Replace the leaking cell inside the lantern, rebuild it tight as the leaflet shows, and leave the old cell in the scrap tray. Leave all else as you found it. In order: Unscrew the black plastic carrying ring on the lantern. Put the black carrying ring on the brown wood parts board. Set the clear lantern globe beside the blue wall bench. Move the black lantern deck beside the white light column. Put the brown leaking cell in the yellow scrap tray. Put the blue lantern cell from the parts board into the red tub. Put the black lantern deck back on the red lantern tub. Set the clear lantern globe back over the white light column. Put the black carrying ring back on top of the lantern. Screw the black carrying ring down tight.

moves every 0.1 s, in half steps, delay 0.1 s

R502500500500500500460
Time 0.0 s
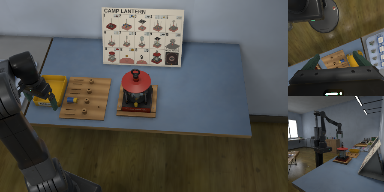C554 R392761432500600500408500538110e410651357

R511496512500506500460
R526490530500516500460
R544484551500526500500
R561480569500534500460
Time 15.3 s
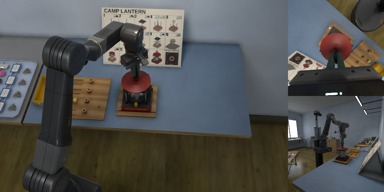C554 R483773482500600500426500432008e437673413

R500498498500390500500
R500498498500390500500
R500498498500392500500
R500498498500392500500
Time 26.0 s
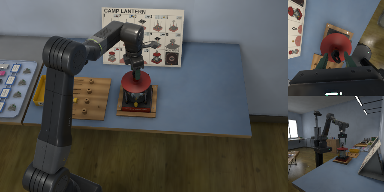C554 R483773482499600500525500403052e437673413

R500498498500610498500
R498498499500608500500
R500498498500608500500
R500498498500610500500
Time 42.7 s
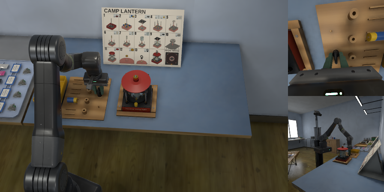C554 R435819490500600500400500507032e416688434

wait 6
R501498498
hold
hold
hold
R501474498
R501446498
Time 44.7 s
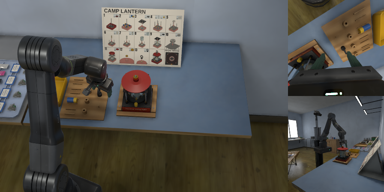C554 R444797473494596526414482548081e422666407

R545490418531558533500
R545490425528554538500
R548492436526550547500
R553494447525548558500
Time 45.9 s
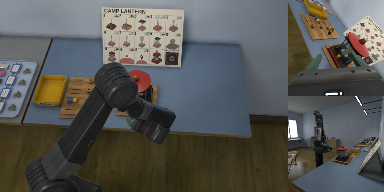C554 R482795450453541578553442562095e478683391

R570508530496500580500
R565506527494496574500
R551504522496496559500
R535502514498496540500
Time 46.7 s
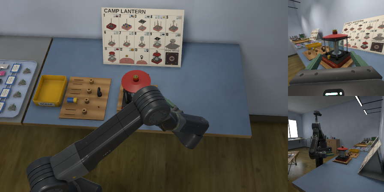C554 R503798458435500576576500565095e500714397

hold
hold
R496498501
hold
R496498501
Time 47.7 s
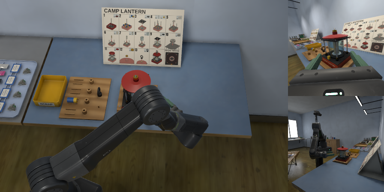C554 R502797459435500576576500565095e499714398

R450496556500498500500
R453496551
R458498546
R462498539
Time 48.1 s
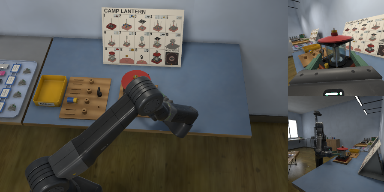C554 R492797472434500575575500566095e494713406

R465498534
R472500528
R479500522
R480498518
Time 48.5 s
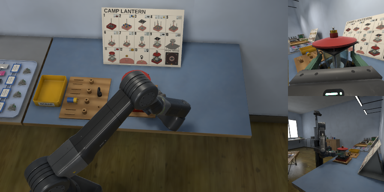C554 R485797480434500575575500566095e490712411

R481498515
R488498509
hold
hold
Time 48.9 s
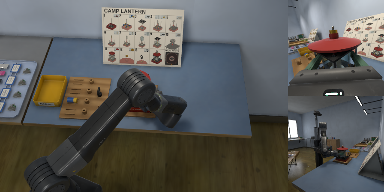C554 R482797483434500575575500566095e488712414

R498498499500500500460
R498498500500500500460
R498498500500500500460
hold
R498498499500500498490
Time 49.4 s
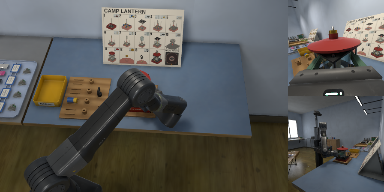C554 R482797484434500575575500566088e488712414

R498498499500500498490
R498500499500500500490
hold
hold
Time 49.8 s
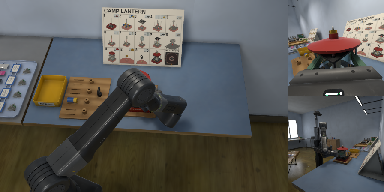C554 R482797483434500575575500566088e488712414

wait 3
R498492499
R498484499
R498480499
R498476499
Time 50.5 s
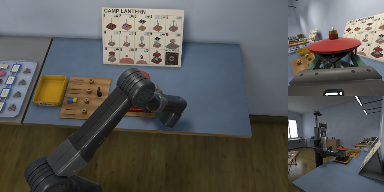C554 R482796483434500575575500566088e487711413

R498464499
R498454500
R498442499
R498436499
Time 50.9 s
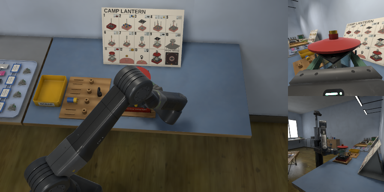C554 R482789483434500575575500566088e485706412

R498430499
R498430500
R498432499
R498432499
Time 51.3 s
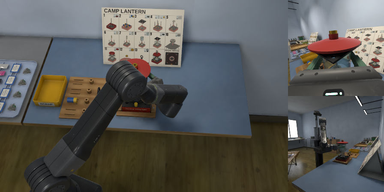C554 R482777483434500575575500566088e480696407

R498434499
R498436499
R498448499
R498462500
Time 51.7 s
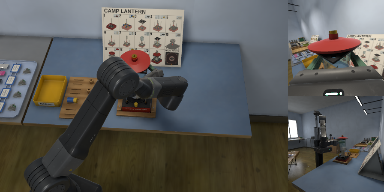C554 R482762483434500575575500566088e475687403

R498480500
hold
hold
hold
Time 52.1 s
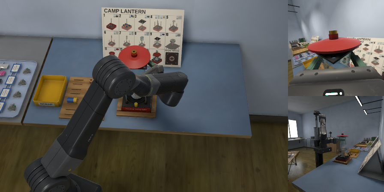C554 R482757483434500575575500566088e473684402

hold
R517498494502504500500
R540496488502510500500
R565496481500516500500
R581498477500522500500
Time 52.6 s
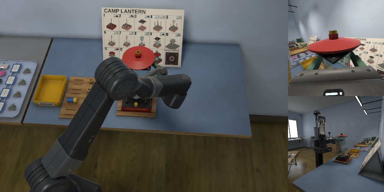C554 R488757482437500578578500563088e475685400

R594498474500524500500
R605498473500526500500
R609500472500528500500
R606506471502528500500
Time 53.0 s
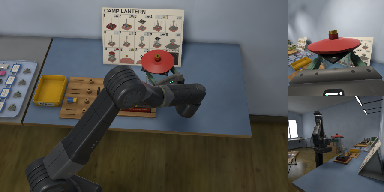C554 R509757477453500588588500547088e481687394

R604514471502526500500
R604522471500526500500
R602534472500526500500
R598542473500526500500
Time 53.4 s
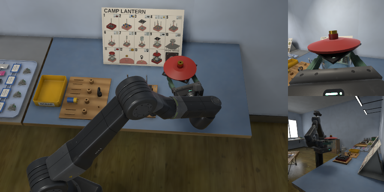C554 R533762471471500596596500529088e489692388

R593550474500526500500
R589556475500524500500
R585564476502522500500
R583568477502522500500
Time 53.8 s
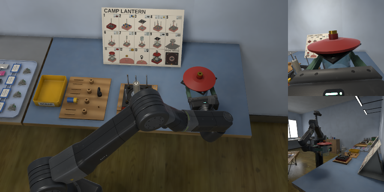C554 R551772466486500599599500514088e499702384

R580570475500522500500
R580568475500522500500
R580568475500520500500
R577566476500520500500
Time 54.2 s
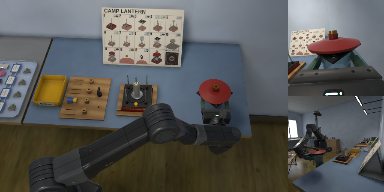C554 R571789460503500600600501497088e507717381

R565558481500518498500
R552550485500514498500
R532542490500510500500
R515538494
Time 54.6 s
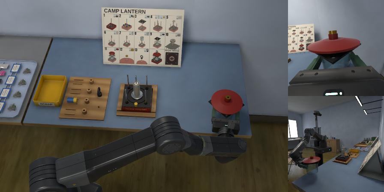C554 R584800456514500599599500486088e513731379

R504528499502502500500
R500522500
R498514499
R498510499
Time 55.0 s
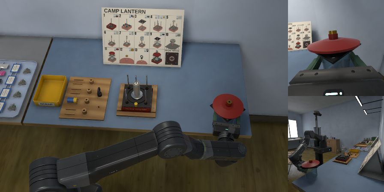C554 R587808456516500599599500484088e515738379

R498504499
hold
hold
R496500499500500500514
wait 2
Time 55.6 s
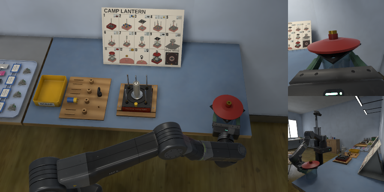C554 R587809456516500599599500484088e515740379

hold
hold
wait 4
R494496475
R490494445
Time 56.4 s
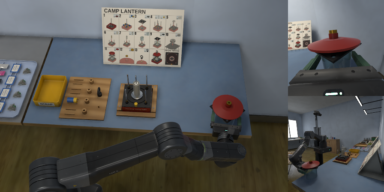C554 R586809455516500599599500484102e515740379

R485492417
R476494407500500500508
R454492411
R432494427500498498500
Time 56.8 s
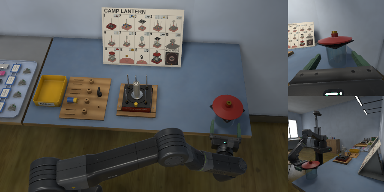C554 R584809440517500599599500483102e516734370

R409494459500496498500
R396496489500496500500
R390496507500496500500
R388498512500494500500
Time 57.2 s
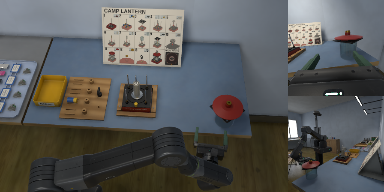C554 R566808430516500599599500484110e514724364

R388498514
R388498514500496500500
R388498514500494500500
R388498512
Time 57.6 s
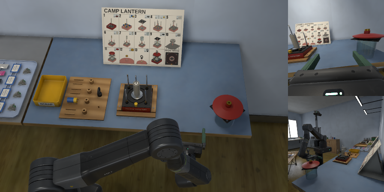C554 R540807433513500599599500487110e510716367

R388498512500496500500
R388498512500496500500
R390498514500494500500
R390498516
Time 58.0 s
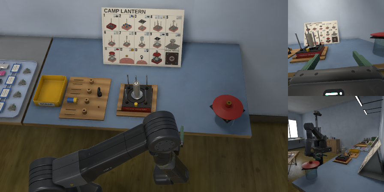C554 R519807435511501599599500489110e508713371

R392498521502496500500
R393500527
R400500538500496500500
R409498546
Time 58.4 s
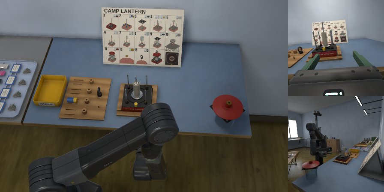C554 R494807441509500600600500491110e507714380

R430498541
R452500531
R475500517
R491498504
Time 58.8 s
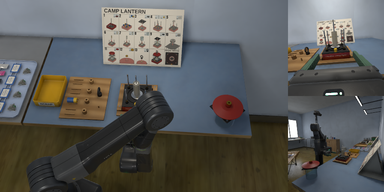C554 R481807449508501600600500492110e503716393

hold
hold
R502500522
R503500545500498500500
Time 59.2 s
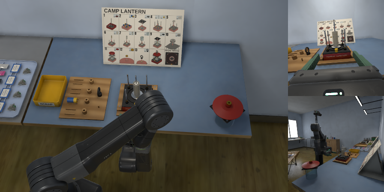C554 R480807449508500600600500492110e503717394

R502502557500496500500
R504502557
R503502551
R501500543
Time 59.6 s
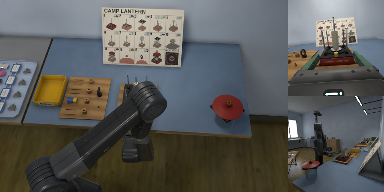C554 R482808460506500600600500494110e498716402

R500500539
R501500537
R499500537
R500500533
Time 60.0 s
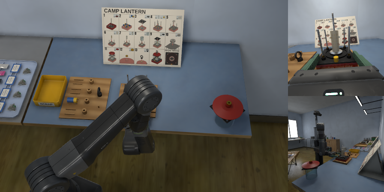C554 R482808470506500600600500494110e493715409

R499504521
R498506509
hold
R498500499
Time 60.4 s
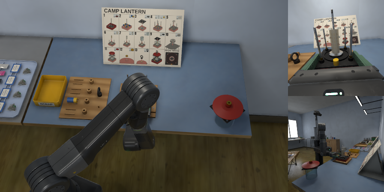C554 R483809474506500600600500494110e491716412

R500498498502500500487
hold
R498500499
hold
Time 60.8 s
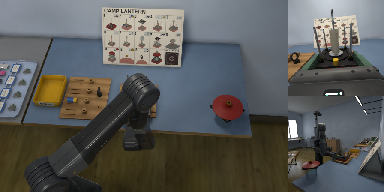C554 R483809474506500600600500494107e492716412

hold
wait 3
R498494499
R498490499
R498486499
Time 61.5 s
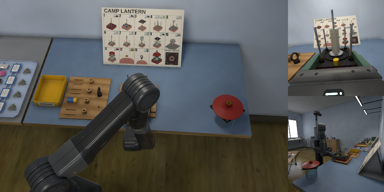C554 R483809474506500600600500494105e492716412

R498482499
R498474500
R498464499
R498450499
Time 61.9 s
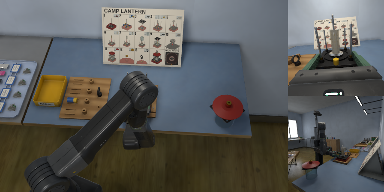C554 R483805474506500600600500494105e490712411

R498438499
R498432499
R498432500
R498432500
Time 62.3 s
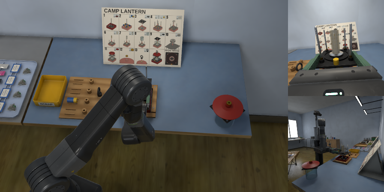C554 R483793474506500600600500494105e485701407

R498432499
R498432499
R498432500
R498434500
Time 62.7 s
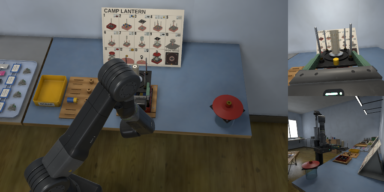C554 R483779474506500600600500494105e477687401

R498438499
R498450499
R500464498
R500480500
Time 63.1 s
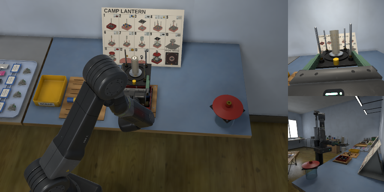C554 R482768474506500600600500494105e468677395

hold
R498498499
hold
hold
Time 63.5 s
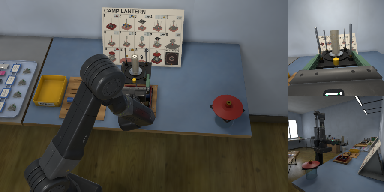C554 R483766475506500600600500494105e466675394

hold
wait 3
R515496492
R533496485504500499500
R553496480
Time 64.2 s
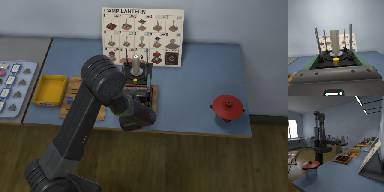C554 R484766474506500600600500494105e467675393

R564498477504502501500
R574496473506502500500
R579496471
R581498471504502499500
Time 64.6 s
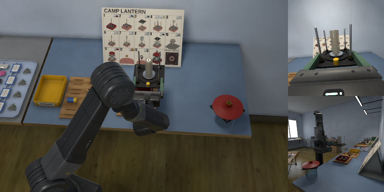C554 R500766469506497600600500494105e474678389

R579500471506502499500
R577510472
R576520474504502499500
R570532476
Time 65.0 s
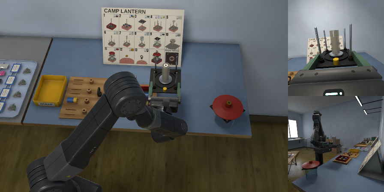C554 R518768463507495600600500493105e482683384

R562544478504502501500
R555558480
R545566482
R536572487
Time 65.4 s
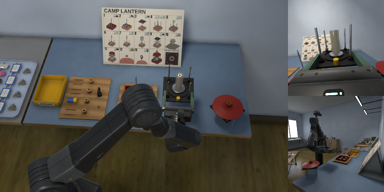C554 R531779458508493599600501492105e493694382

R530574488
R526578489
R524578490
R522572490
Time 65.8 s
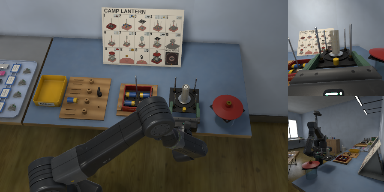C554 R538796456508493599600501492105e503709382

R518562491
R513550493
R505542497
R501538498
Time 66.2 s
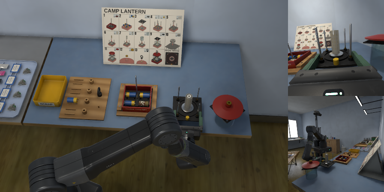C554 R542809455508493599600501492105e510723382

R500534498
R498524499
R498516500
R498510500
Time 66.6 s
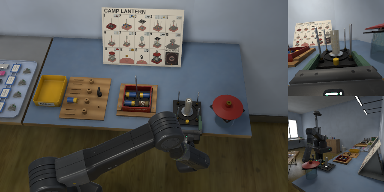C554 R542817454508493599600501492105e512730382

R498510499
hold
hold
R498500499500500500510
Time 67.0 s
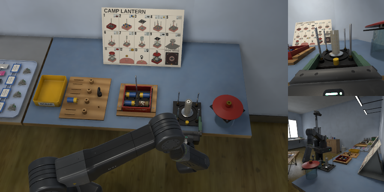C554 R542818455508493599600500492105e512732383

hold
hold
hold
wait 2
R498494490
